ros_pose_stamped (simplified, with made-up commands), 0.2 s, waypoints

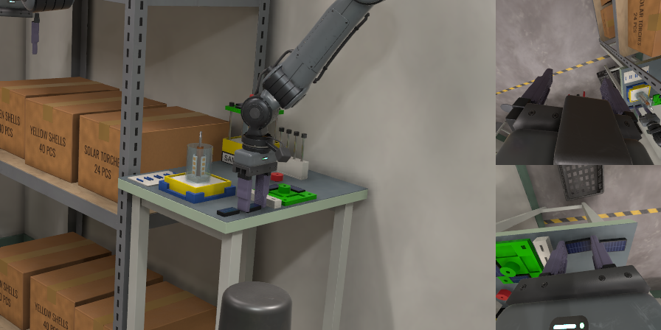R 66 -241 797, 0 1 -100, -58 81 1, 45. L 392 279 1072, 0 0 -100, 0 -100 0, 94. Base. Camera -1610 219 1339, 94 -25 -25, -24 -97 8
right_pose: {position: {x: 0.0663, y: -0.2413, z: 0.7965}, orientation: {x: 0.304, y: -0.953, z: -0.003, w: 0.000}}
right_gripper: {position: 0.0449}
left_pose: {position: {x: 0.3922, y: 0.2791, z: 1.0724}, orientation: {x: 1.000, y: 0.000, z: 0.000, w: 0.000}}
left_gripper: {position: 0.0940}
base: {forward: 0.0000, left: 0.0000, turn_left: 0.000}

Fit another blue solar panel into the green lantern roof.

right_pose: {position: {x: 0.0718, y: -0.2518, z: 0.8145}, orientation: {x: 0.300, y: -0.954, z: -0.003, w: 0.000}}
right_gripper: {position: 0.0349}
left_pose: {position: {x: 0.3924, y: 0.2792, z: 1.0724}, orientation: {x: 1.000, y: 0.000, z: 0.000, w: 0.000}}
